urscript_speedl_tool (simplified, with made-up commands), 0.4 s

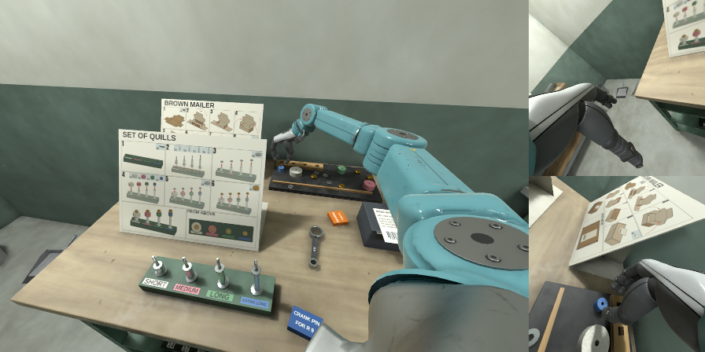R 69 413 675, 0 100 0, -77 0 64, 36, tips 15 21 124, 24 72 125, 6 73 125. L -465 307 37, 0 100 0, 72 0 -70, 96, tips 15 12 123, 21 -106 124, 4 -106 125. Base. Head -46 36. Camera 1308, 0 59 81, 100 0 0

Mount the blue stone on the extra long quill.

right: speedl(in_tool([-0.001, -0.002, 0.037, 0.01, 0.01, 0.03]), a=5)
right: rq_move(158)
right: set_thumb([0.000, 0.000, 0.000])
right: set_index([0.000, 0.000, 0.000])
right: set_middle([0.000, 0.000, 0.000])
left: speedl(in_tool([0.000, 0.000, 0.000, 0.00, 0.00, 0.00]), a=5)
left: rq_move(0)
left: set_thumb([0.000, 0.000, 0.000])
left: set_index([0.000, 0.000, 0.000])
left: set_middle([0.000, 0.000, 0.000])
set_base([0.000, 0.000, 0.000])
set_head([0.00, 0.00])
